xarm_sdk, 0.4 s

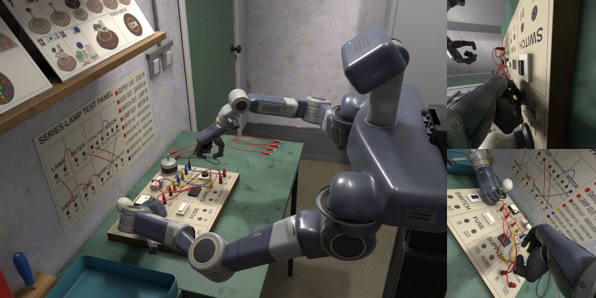R 552 -261 159, 0 0 -100, 92 38 0, 10, tips 17 29 106, 18 65 108, 6 44 74, -10 40 66, -21 39 59. L 695 -28 38, 61 -38 -69, 52 85 0, 0, tips 7 -36 104, 19 -56 106, 7 -45 63, -10 -43 56, -22 -42 51. Base. Camera 116 839 874, 29 -82 -50, -95 -30 -5
right.set_servo_cartesian([551.7, -261.2, 159.3, -179.9, -0.2, 112.6])
right.set_gripper_position(89)
right.move_thumb(17.5, 29.0, 106.4)
right.move_index(17.6, 64.6, 107.6)
right.move_middle(6.1, 43.6, 74.0)
right.move_ring(-9.8, 40.2, 66.5)
right.move_little(-21.0, 38.7, 59.2)
left.set_servo_cartesian([695.4, -27.9, 37.8, 179.8, 46.0, 148.3])
left.set_gripper_position(0)
left.move_thumb(7.3, -35.5, 103.6)
left.move_index(19.1, -56.4, 106.4)
left.move_middle(6.6, -44.6, 62.7)
left.move_ring(-10.4, -42.6, 56.0)
left.move_little(-22.1, -41.7, 50.7)
base.move(0.0, 0.0, 0.0)

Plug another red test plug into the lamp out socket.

right.set_servo_cartesian([551.7, -261.5, 158.9, -179.9, -0.2, 112.6])
right.set_gripper_position(92)
right.move_thumb(17.4, 28.9, 106.3)
right.move_index(17.7, 65.1, 107.3)
right.move_middle(6.2, 43.8, 73.8)
right.move_ring(-9.9, 39.7, 66.8)
right.move_little(-20.8, 38.6, 59.2)
left.set_servo_cartesian([692.4, -25.3, 48.2, 179.8, 46.2, 148.2])
left.set_gripper_position(147)
left.move_thumb(15.5, -25.5, 105.5)
left.move_index(16.9, -68.2, 107.1)
left.move_middle(6.6, -44.2, 69.7)
left.move_ring(-10.4, -42.0, 61.5)
left.move_little(-22.2, -40.4, 54.9)
base.move(0.0, -0.1, 0.0)
